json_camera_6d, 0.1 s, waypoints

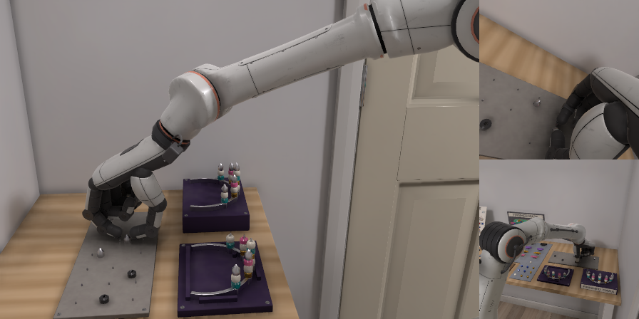R -198 138 838, -1 93 37, -99 -7 15, 2, tips 24 50 155, 26 84 156, 9 62 105, -14 57 94, -30 56 84. Base. Camera 440, 1 -93 -36
{"arm": {"position": [-0.198, 0.138, 0.838], "rotation": [-0.163, 0.360, -0.919, -0.987, -0.071, 0.147], "gripper": 0.002, "thumb": [0.024, 0.050, 0.155], "index": [0.026, 0.084, 0.156], "middle": [0.009, 0.062, 0.105], "ring": [-0.014, 0.057, 0.094], "little": [-0.030, 0.056, 0.084]}, "base": [0.000, 0.000, 0.000]}

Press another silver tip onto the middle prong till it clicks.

{"arm": {"position": [-0.197, 0.141, 0.839], "rotation": [-0.163, 0.360, -0.919, -0.987, -0.073, 0.146], "gripper": 0.000, "thumb": [0.024, 0.054, 0.155], "index": [0.026, 0.081, 0.156], "middle": [0.009, 0.062, 0.105], "ring": [-0.014, 0.057, 0.094], "little": [-0.030, 0.056, 0.084]}, "base": [0.000, 0.000, 0.000]}
